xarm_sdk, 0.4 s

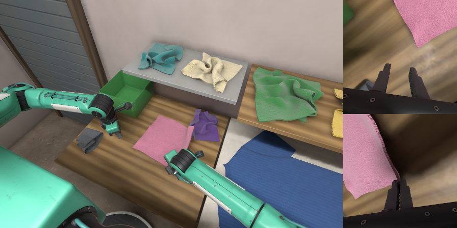R 444 -179 46, 26 33 -91, -43 -80 -42, 3. L 473 106 104, 13 -2 -99, -73 -68 -8, 35. Base. Camera 119 -328 808, 60 27 -75, 41 -91 -1
right.set_servo_cartesian([443.8, -178.6, 46.2, -155.4, -3.6, -30.0])
right.set_gripper_position(23)
left.set_servo_cartesian([473.2, 105.6, 103.9, -175.2, -6.1, -47.4])
left.set_gripper_position(273)
base.move(0.0, 0.0, 0.0)

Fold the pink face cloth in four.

right.set_servo_cartesian([443.7, -178.5, 46.3, -155.3, -3.6, -30.1])
right.set_gripper_position(17)
left.set_servo_cartesian([473.4, 81.7, 87.6, -174.4, -3.8, -64.0])
base.move(-0.2, -0.1, 0.0)
